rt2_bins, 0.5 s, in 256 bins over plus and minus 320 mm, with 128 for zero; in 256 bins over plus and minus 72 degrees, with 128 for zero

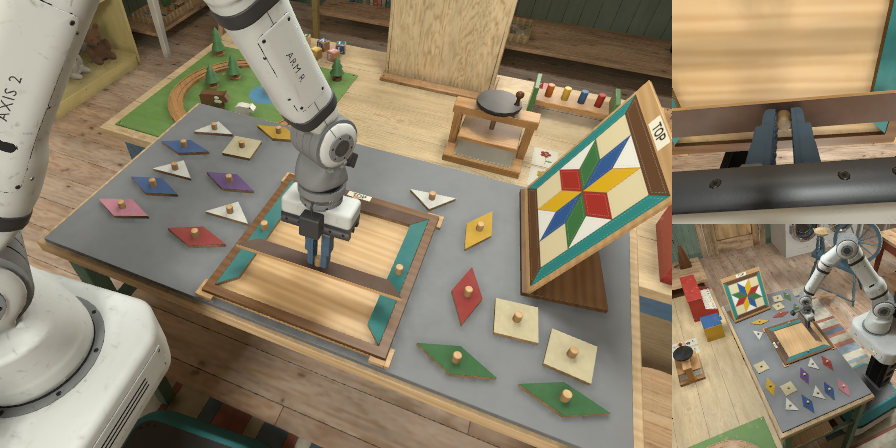R 359 -267 91, -12 1 -99, -8 -100 0, 12. Camera -98 -437 680, 66 21 -72, 30 -95 1

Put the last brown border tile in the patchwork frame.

0 109 134 115 128 129 129 241
